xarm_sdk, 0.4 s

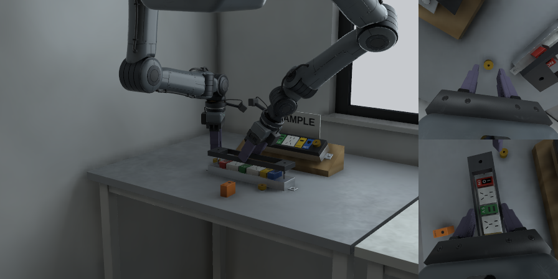R 287 105 80, -7 54 -84, 99 12 0, 58. L 335 299 56, 0 0 -100, -80 -60 0, 42. Base. Camera -1069 -1120 611, 67 69 -26, 72 -70 -1
right.set_servo_cartesian([286.6, 105.3, 80.3, -179.8, -32.9, 96.9])
right.set_gripper_position(525)
left.set_servo_cartesian([334.7, 298.9, 55.8, -179.7, 0.0, -53.2])
left.set_gripper_position(376)
base.move(0.0, 0.0, 0.0)

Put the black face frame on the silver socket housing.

right.set_servo_cartesian([287.7, 104.4, 71.7, -179.7, -33.3, 96.8])
right.set_gripper_position(432)
left.set_servo_cartesian([334.8, 298.9, 55.9, -179.7, 0.0, -53.2])
base.move(-0.1, 0.1, 0.0)
